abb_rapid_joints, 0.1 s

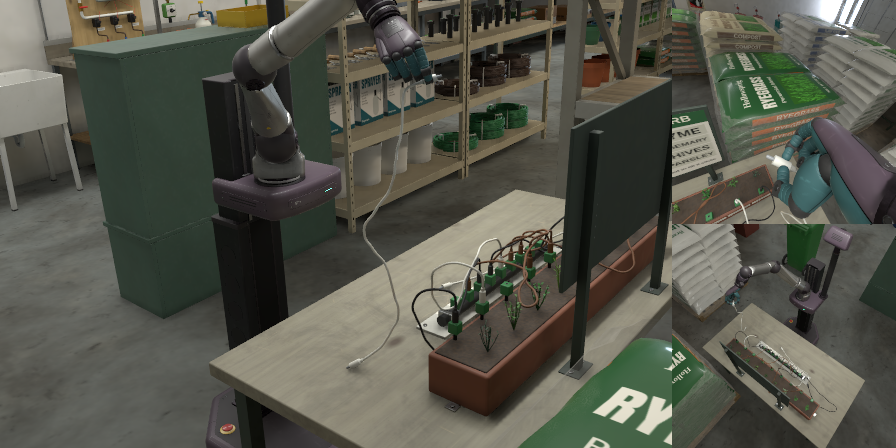R joints 50 47 92 44 108 -79 -124, 677 -186 590, 31 29 -91, 70 -71 1, 1, tips 17 35 106, 19 57 108, 6 45 63, -10 43 55, -22 42 51. Torso joints 736. Base. Camera 1399 -1239 845, -63 68 -38, 75 66 -6
MoveAbsJ [50.3,46.6,92.2,44.4,108.0,-79.0,-124.5], vmax, fine, tool0;
g_MoveTo 1.1;
Set_thumb [17.1,34.9,106.0];
Set_index [18.6,56.7,107.9];
Set_middle [6.5,45.3,62.5];
Set_ring [-10.0,43.2,55.4];
Set_little [-21.8,41.5,50.6];
Set_torso [736.4];
Set_base [0.0,0.0,0.0];

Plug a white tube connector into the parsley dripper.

MoveAbsJ [50.1,46.6,92.1,44.0,108.0,-79.2,-124.6], vmax, fine, tool0;
g_MoveTo 0.0;
Set_thumb [17.2,42.0,102.8];
Set_index [20.4,47.7,102.0];
Set_middle [6.5,44.5,63.2];
Set_ring [-9.9,42.8,55.6];
Set_little [-21.4,41.5,50.6];
Set_base [0.1,0.2,0.0];
